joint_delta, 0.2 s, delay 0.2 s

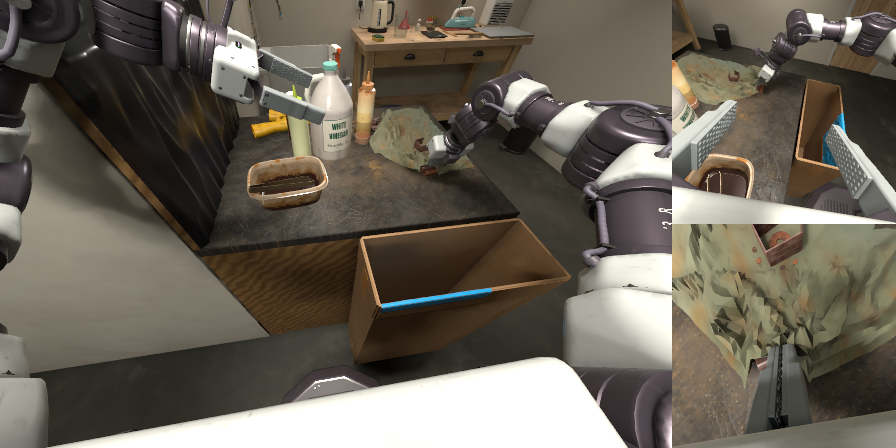R joints 98 46 -104 62 -59 -1 -71, 707 -419 24, 47 -2 -88, -3 -100 0, 2. L joints 95 33 -52 97 -66 21 -98, 534 -27 326, 13 -88 -46, -99 -9 -11, 104. Torso joints 653. Camera 130 -13 479, 63 -9 -77, -15 -99 0

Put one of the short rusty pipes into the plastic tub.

R505491500484494505499502 L500500500499500500499500
